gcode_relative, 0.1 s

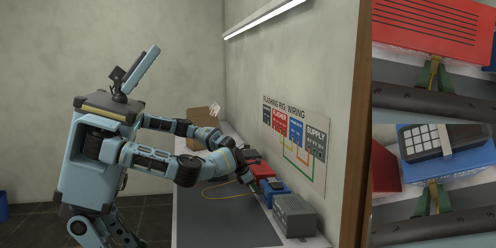R 688 -64 45, 53 0 -84, -1 -100 -1, 16. L 689 101 47, 53 -1 -85, 0 -100 1, 16. Base. Camera 346 -1187 647, 2 97 -23, 100 -4 -6

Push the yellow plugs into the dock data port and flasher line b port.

T1 G91 G1 X0.0 Y0.0 Z0.0 A0.0 B0.0 C0.0 S27.7
T2 G91 G1 X0.0 Y0.0 Z0.0 A0.0 B0.0 C0.0 S27.7
